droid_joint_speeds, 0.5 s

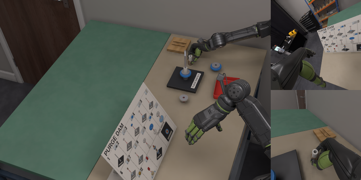R joints 92 114 -107 101 49 -41 99, 325 -686 29, 49 8 -87, 17 -99 0, 12, tips 15 27 124, 15 63 126, 7 44 69, -10 40 61, -21 39 55. L joints 114 22 -70 81 -105 103 -124, 525 75 364, 0 0 -100, -100 0 0, 96, tips 15 12 123, 21 -106 124, 4 -106 125, -13 -107 122, -28 -104 102. Torso joints 398. Base. Camera 838 887 1459, -8 -71 -70, -97 21 -10

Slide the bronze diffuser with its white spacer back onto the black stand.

[0.05, 0.05, 0.43, 0.18, 0.23, -0.46, -0.24, 1.00, 0.000, 0.000, 0.000, 0.000, 0.000, 0.000, 0.000, 0.000, -0.006, 0.000, 0.002, -0.008, -0.002, 0.002, -0.007, 0.00, 0.00, 0.00, 0.00, 0.00, 0.00, 0.00, 0.00, 0.000, 0.000, 0.000, 0.000, 0.000, 0.000, 0.000, 0.000, 0.000, 0.000, 0.000, 0.000, 0.000, 0.000, 0.000, 0.000, 0.000, 0.000, 0.000]
